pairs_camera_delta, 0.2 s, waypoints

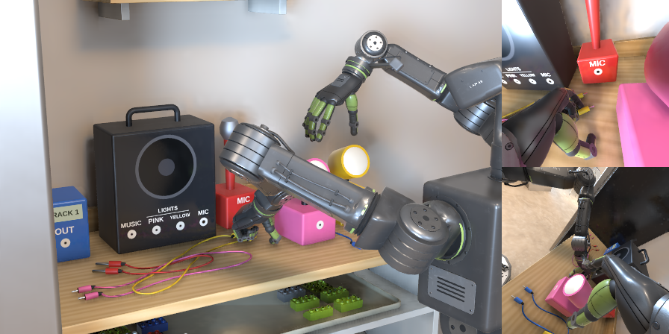R 196 -77 1763, -6 96 28, -79 13 -60, 96, tips 15 -12 123, 21 106 124, 4 106 126, -12 107 121, -28 104 102. L 22 173 1811, 23 79 57, 84 13 -52, 36, tips 16 -12 113, 15 -83 114, 6 -44 74, -10 -40 66, -21 -39 59. Base. Camera 627, 0 -97 -25

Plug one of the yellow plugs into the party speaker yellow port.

R: position x=+0 y=+0 z=+0 thumb thumb_x=+0 thumb_y=+0 thumb_z=+0 index index_x=+0 index_y=+1 index_z=+0 middle middle_x=+0 middle_y=+0 middle_z=+0 ring ring_x=+0 ring_y=+0 ring_z=+0 little little_x=+0 little_y=-1 little_z=+0 | L: position x=+0 y=+2 z=+0 rotation rx=-0.2 ry=+0.0 rz=-0.1 grip=-4 thumb thumb_x=+0 thumb_y=-4 thumb_z=-6 index index_x=+1 index_y=+5 index_z=-7 middle middle_x=+0 middle_y=+1 middle_z=+0 ring ring_x=+0 ring_y=+0 ring_z=+0 little little_x=-1 little_y=+0 little_z=+0
